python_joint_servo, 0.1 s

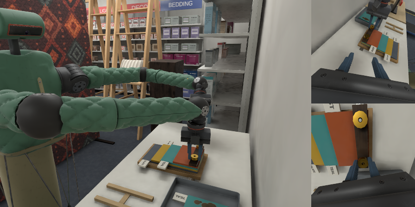R joints 93 -9 -99 65 -84 81 -43, 784 350 79, 0 0 -100, 90 45 0, 28. L joints -34 85 33 103 -51 59 -62, 672 606 159, 41 -67 -62, -85 -52 0, 55. Torso joints 642. Camera 1125 -296 530, -61 73 -30, 77 64 -1
right.servo_j([1.618, -0.156, -1.736, 1.136, -1.458, 1.422, -0.751])
right.gripper.move(0.028)
left.servo_j([-0.588, 1.475, 0.578, 1.789, -0.897, 1.030, -1.078])
left.gripper.move(0.055)
torso.move(0.642)

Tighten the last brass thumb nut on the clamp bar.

right.servo_j([1.633, -0.159, -1.759, 1.137, -1.435, 1.407, -0.263])
right.gripper.move(0.001)
left.servo_j([-0.587, 1.475, 0.580, 1.789, -0.897, 1.032, -1.076])
torso.move(0.640)
